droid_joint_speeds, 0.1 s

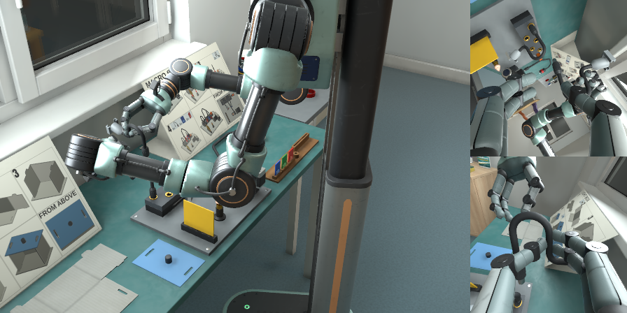R joints -12 -3 110 62 -68 -1, 458 -29 1007, 45 83 -33, 88 -35 30, 3, tips 0 -9 145, 12 11 146, -12 11 147. L joints 10 5 94 63 -107 145, 429 78 994, -16 -81 -56, 68 -51 53, 35, tips 0 26 145, 12 -25 147, -12 -25 147. Torso joints 841. Base. Camera 66 1192 1744, 8 -83 -55, -100 -9 0

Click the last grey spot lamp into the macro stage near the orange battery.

[0.01, -0.09, -0.02, 0.24, -0.13, -0.50, 1.00, 0.000, 0.000, 0.000, 0.000, 0.000, 0.000, 0.000, 0.000, 0.000, 0.03, -0.15, -0.22, 0.11, 0.11, 0.65, 0.73, 0.000, 0.000, 0.000, 0.000, 0.000, 0.000, 0.000, 0.000, 0.000, 0.000, 0.000, 0.000, 0.00]
